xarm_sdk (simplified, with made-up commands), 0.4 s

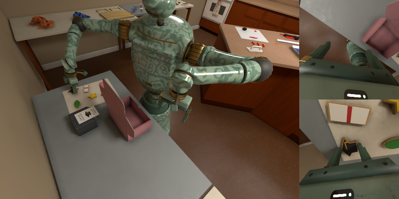R 463 -425 21, 15 -8 -99, 39 92 -1, 52. L 430 280 247, 1 0 -100, 1 -100 0, 110. Base. Camera 835 368 755, -61 -31 -73, -52 85 8
right.set_servo_cartesian([462.6, -425.2, 21.0, -179.4, 9.8, 156.9])
right.set_gripper_position(398)
left.set_servo_cartesian([429.9, 279.8, 247.2, 179.8, -0.4, 0.5])
left.set_gripper_position(850)
base.move(0.0, 0.0, 0.0)

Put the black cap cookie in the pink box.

right.set_servo_cartesian([460.9, -424.3, 47.3, -179.4, 9.9, 156.9])
right.set_gripper_position(386)
left.set_servo_cartesian([429.7, 279.6, 247.2, 179.8, -0.4, 0.5])
